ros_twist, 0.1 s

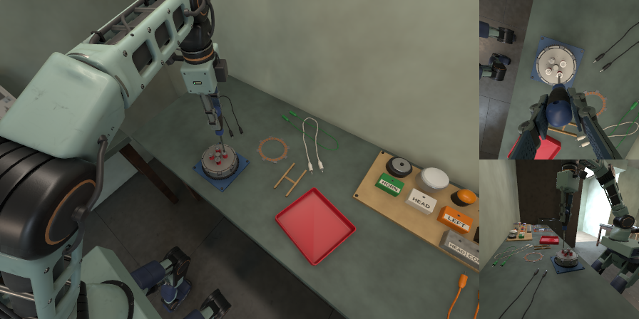R 554 94 258, 0 -2 -100, 83 56 -1, 31. Base. Camera 316 -253 689, 35 41 -84, 66 -75 -9

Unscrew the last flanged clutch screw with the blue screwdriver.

twist: {linear: {x: 0.005, y: -0.200, z: 0.014}, angular: {x: -0.27, y: 0.03, z: -0.09}}
gripper: {position: 0.001}
cmd_vel: {linear: {x: 0.000, y: 0.000}, angular: {z: 0.00}}
